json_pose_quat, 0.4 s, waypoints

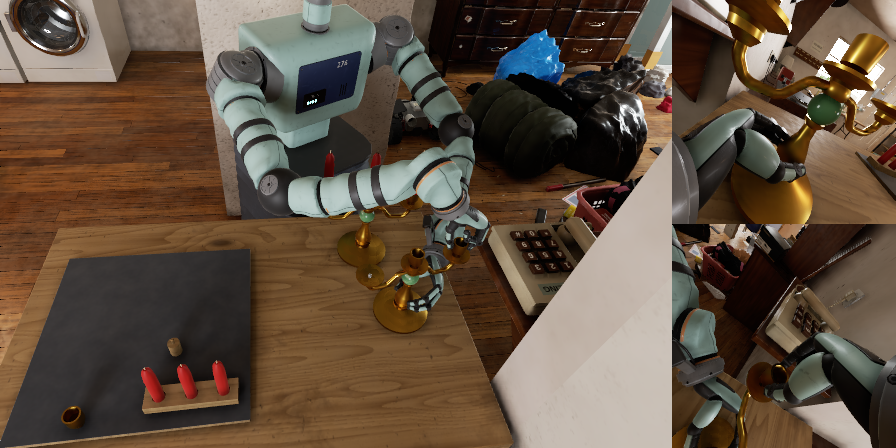R 614 -51 188, 2 1 -100, 62 79 2, 15, tips 13 19 105, 13 56 106, 5 38 58. L 585 -137 51, -14 -95 -26, -99 15 1, 32, tips 13 -15 105, 18 -59 105, 4 -60 105. Base. Camera 884 -623 790, -53 47 -71, 61 79 7
{"right": {"position": [0.614, -0.051, 0.188], "rotation": [0.007, 0.327, 0.945, 0.007], "gripper": 0.015, "thumb": [0.013, 0.019, 0.105], "index": [0.013, 0.056, 0.106], "middle": [0.005, 0.038, 0.058]}, "left": {"position": [0.585, -0.137, 0.051], "rotation": [0.461, 0.520, -0.601, 0.395], "gripper": 0.032, "thumb": [0.013, -0.015, 0.105], "index": [0.018, -0.059, 0.105], "middle": [0.004, -0.060, 0.105]}, "base": [0.000, 0.000, 0.000]}

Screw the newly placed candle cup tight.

{"right": {"gripper": 0.019, "thumb": [0.001, 0.019, 0.105], "index": [0.024, 0.058, 0.106], "middle": [0.005, 0.038, 0.057]}, "left": {"position": [0.585, -0.138, 0.051], "gripper": 0.017, "thumb": [0.015, -0.036, 0.100], "index": [0.017, -0.047, 0.102], "middle": [0.004, -0.052, 0.103]}}
